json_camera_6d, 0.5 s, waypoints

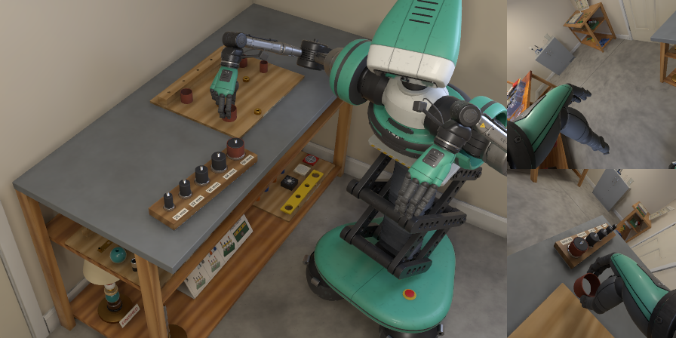R -78 -190 2042, -1 74 68, -30 65 -70, 42, tips 15 17 124, 23 74 125, 6 74 125, -10 42 56, -22 41 51. L 373 64 1471, -1 74 67, 73 -46 52, 96, tips 15 12 123, 21 -106 124, 4 -106 125, -13 -107 122, -28 -104 102. Base. Camera 1337, 1 -74 -67
{"right": {"position": [-0.078, -0.190, 2.042], "rotation": [0.955, 0.209, -0.211, -0.297, 0.645, -0.704], "gripper": 0.042, "thumb": [0.015, 0.017, 0.124], "index": [0.023, 0.074, 0.125], "middle": [0.006, 0.074, 0.125], "ring": [-0.010, 0.042, 0.056], "little": [-0.022, 0.041, 0.051]}, "left": {"position": [0.373, 0.064, 1.471], "rotation": [-0.689, -0.488, 0.536, 0.725, -0.457, 0.515], "gripper": 0.096, "thumb": [0.015, 0.012, 0.123], "index": [0.021, -0.106, 0.124], "middle": [0.004, -0.106, 0.125], "ring": [-0.013, -0.107, 0.122], "little": [-0.028, -0.104, 0.102]}, "base": [0.000, 0.000, 0.000]}

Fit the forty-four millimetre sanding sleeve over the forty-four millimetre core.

{"right": {"position": [-0.105, -0.082, 1.889], "rotation": [0.993, 0.087, -0.082, -0.119, 0.668, -0.735], "gripper": 0.028, "thumb": [0.016, 0.029, 0.122], "index": [0.023, 0.068, 0.124], "middle": [0.006, 0.068, 0.123], "ring": [-0.010, 0.042, 0.056], "little": [-0.021, 0.041, 0.051]}, "left": {"position": [0.373, 0.064, 1.471], "rotation": [-0.688, -0.489, 0.536, 0.725, -0.457, 0.515], "gripper": 0.096, "thumb": [0.015, 0.012, 0.123], "index": [0.021, -0.106, 0.124], "middle": [0.004, -0.106, 0.125], "ring": [-0.013, -0.107, 0.122], "little": [-0.028, -0.104, 0.102]}, "base": [0.000, 0.000, 0.000]}
